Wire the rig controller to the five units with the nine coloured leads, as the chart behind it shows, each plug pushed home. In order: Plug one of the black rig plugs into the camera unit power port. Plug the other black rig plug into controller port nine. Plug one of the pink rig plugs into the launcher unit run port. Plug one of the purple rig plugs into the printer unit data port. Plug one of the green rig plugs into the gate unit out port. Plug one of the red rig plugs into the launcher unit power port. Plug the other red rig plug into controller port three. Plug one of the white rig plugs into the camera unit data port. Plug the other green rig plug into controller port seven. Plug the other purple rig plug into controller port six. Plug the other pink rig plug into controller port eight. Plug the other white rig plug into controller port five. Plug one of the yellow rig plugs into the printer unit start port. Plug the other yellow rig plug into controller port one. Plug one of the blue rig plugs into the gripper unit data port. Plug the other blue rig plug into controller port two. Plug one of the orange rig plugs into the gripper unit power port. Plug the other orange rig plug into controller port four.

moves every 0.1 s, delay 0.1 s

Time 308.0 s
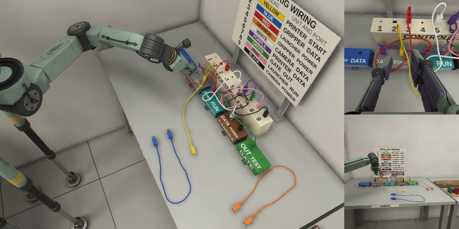C555 R524687438556577530548500412039e416668463

R503470463482483526500e549443462
R501478451484479521500e539445460
R500488442486476515500e530453462
R500496439488475511500e525468465
R499499438489475508500e524487470
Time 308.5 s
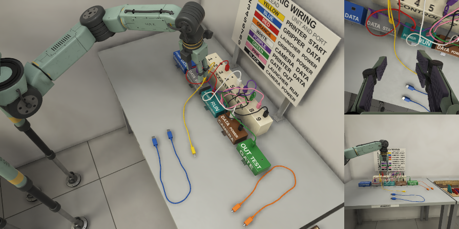C555 R525673417512599512573499431056e439641445

R498501437488475507500e522500475
R498502437487475506500e521507478
R498504438487475505500e517508482
R497513442488473504500e511513490
R496526447488471502500e507519499
